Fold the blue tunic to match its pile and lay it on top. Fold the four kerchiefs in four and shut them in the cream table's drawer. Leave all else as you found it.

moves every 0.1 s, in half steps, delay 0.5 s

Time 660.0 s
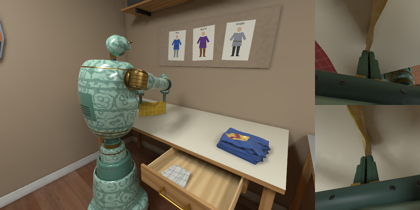C517 R514601601499600501471498596002e512547529 L458601585500600501529501404002e395546619

R506530471510500503500 L506530473510500501500
R508532471510500503500 L506532471512500504500
R508532471512500504500 L508532471512500504500
R508530473514500504500 L508530471514500504500
R506528473516500504500 L508528471516500504500
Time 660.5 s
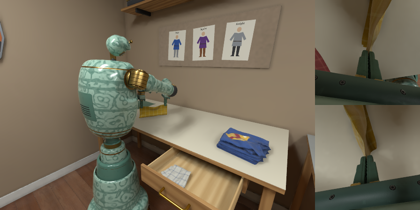C517 R516609595496599511471488595002e522557518 L460609578496599511529512405002e404549616

R508528471517500506500 L508526471518500504500
R508528471519500507500 L508524471519500507500e552510459
R508526471521500507500 L508524471519500507500e553510455
R506524471521500507500 L506524471520500505500
R506522473521500507500 L506522473520500505500
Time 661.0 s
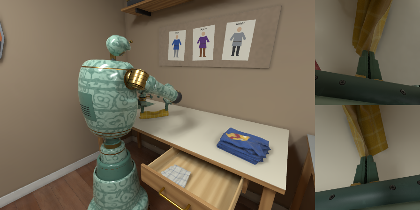C517 R519618587493597522471477593002e528565504 L463618570493597523529524407002e416552610

R508518473520500505500 L508518473519500507500
R508516475520500505500 L508516475519500507500
R505514477521500507500 L505514477520500505500
R504510482517500506500 L505508480516500504500
R504506486512500504500 L502504484512500504500
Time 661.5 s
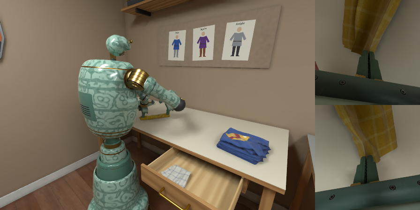C517 R521625579487591540473458587002e532574487 L465625562488591540527542413002e430554599

L501502494
hold
R498500500
hold
L500500498
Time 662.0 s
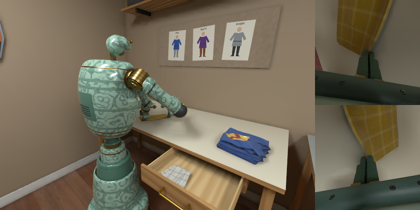C517 R523629573483582555476442578002e531579472 L467629556483582555524557422002e442554584

hold
R500500498502500500510 L498500498502500500510
R501500490502502500500 L501500490
R504500482504502501500 L505500480504502503500
R505500478 L505502477504502503500
R505498478504500501500 L505500477504500501500
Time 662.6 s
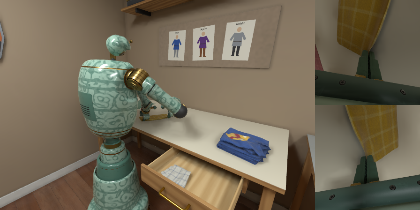C517 R523630573483581556476442578002e531579470 L467630556483581556524558422002e444554582

R505494480 L505494480
R505492480500500500500 L504490482498500500500
R504486484496500499500 L504486484496500499500
R504484488494500499500 L502484486496500499500
R501488492 L501488492
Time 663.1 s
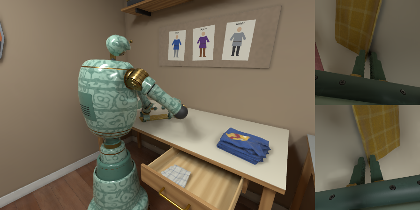C517 R524630569483580558477440576012e532579464 L468630552482579558523561424012e447554576

Le497504504
hold
hold
R498496500498504502500 L501496506496506497500
R498492500497510504505 L503490510492512497505
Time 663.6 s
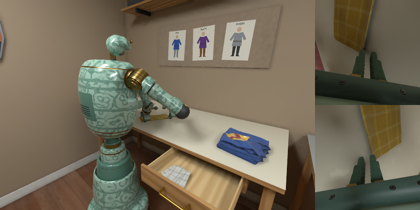C517 R525627565483580557477441577012e533577462 L469627548482580557523560423012e448552575

R494488499495516505500 L503486519490520499500
R494486497493520507506 L507482525488526498503
R494484497491522507500 L507480525486528498500
R492482499491522507503 L507480525486526498503
R492482499491522509500 L506482527486526496500e454514552
